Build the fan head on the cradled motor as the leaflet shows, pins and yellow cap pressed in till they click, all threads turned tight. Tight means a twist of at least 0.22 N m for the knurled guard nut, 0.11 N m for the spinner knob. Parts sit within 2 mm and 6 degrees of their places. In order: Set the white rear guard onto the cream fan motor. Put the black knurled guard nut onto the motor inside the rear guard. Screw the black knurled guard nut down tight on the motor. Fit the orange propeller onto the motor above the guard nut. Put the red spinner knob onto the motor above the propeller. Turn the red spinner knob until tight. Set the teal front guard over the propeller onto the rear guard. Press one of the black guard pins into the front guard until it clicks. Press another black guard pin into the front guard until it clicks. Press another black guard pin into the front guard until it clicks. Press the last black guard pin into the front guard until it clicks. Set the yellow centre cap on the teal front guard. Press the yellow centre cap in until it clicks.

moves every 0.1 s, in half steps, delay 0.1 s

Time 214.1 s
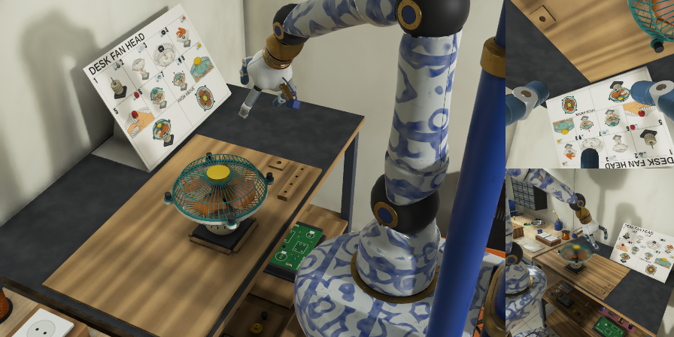C538 R496671533471585544404472492080t500452647i541524647m458524647e555585444

hold
hold
hold
hold
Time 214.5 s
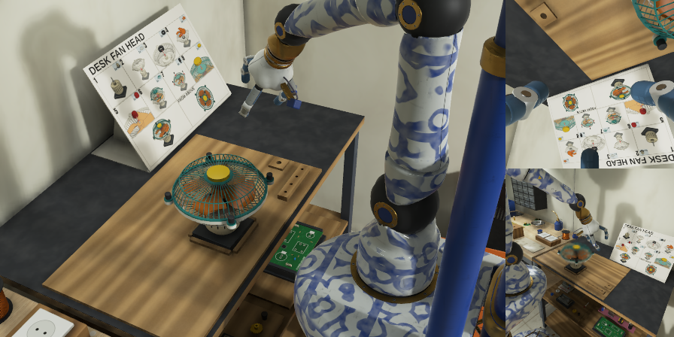C538 R496671534471585545404472492080t500452647i541524647m458524647e555585444

hold
hold
hold
hold
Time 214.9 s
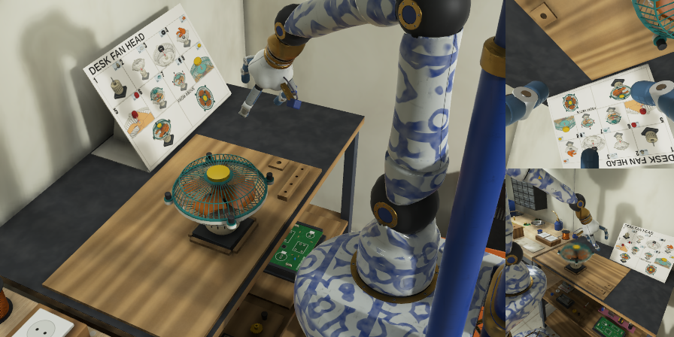C538 R496671534471585545404472492080t500452647i541524647m458524647e555585444

done
